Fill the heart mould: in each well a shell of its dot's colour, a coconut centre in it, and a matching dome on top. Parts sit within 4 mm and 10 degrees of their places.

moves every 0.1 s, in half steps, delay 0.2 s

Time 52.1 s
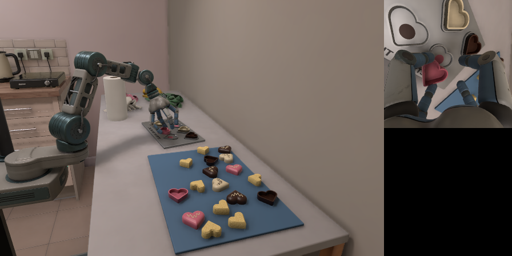C522 R469613546542590487542468415074t500450658i543500656m500542656r450500657e396533507

R523504504
R535508506
R536512510
R529518509
R517520504
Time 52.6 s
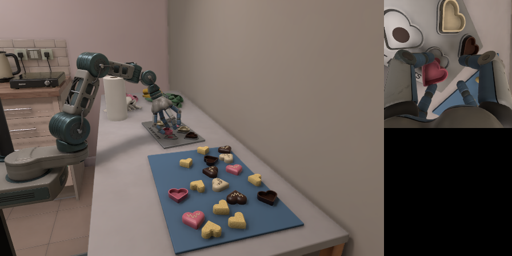C522 R473614546542590488542469414074t500450658i543500656m500542656r450500657e398534508

R507518501
R503514500
R500508500
hold
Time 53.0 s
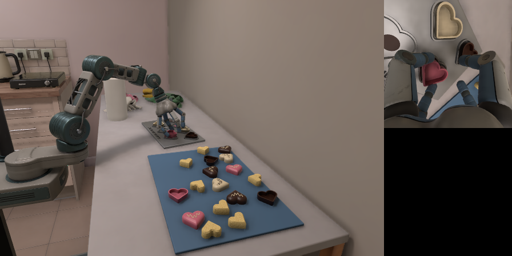C522 R477618548542590488542469415074t500450658i543500656m500542656r450500657e402537510

hold
R500500500
hold
Rt500502500r503500500
R502500501t500499500r501500500
R503500500t500498500i502500500m500502500r498500500
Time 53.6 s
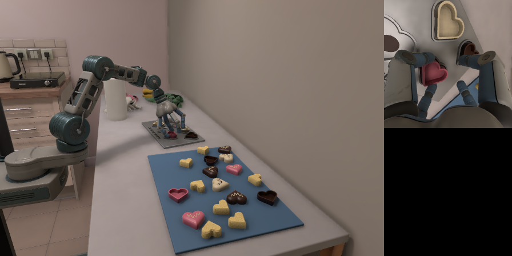C522 R477619548542590488542469415074t500450658i543500656m500542656r450500657e402537510

R503498500t500496500i505500500m500505500r496500500
Rt500492500i513500501m500513501r491500500
R500496500t500492500i512500501m500513501r491500500
Rt500497500i509500501r497500500
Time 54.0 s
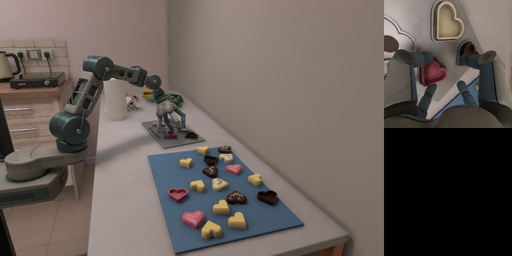C522 R477618548542590488542469415078t500447658i544500657m500544656r448500658e402537510

Rt500501500i505500500
hold
hold
R501478496m500501500
